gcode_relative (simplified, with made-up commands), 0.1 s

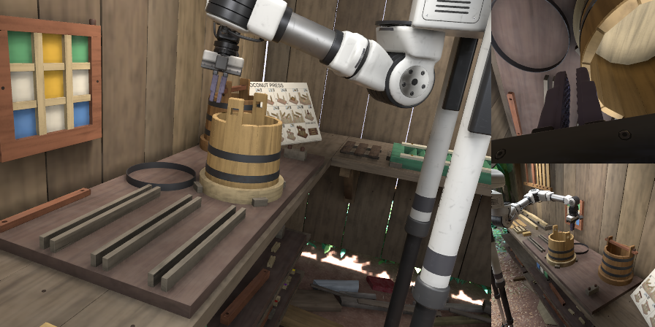R 703 -164 274, 8 15 -98, -96 -26 -12, 9. Base. Camera 277 889 430, 28 -92 -29, -94 -32 10

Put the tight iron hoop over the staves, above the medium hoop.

G91 G1 X5.7 Y0.1 Z-1.5 A0.4 B4.5 C6.0 S1.2
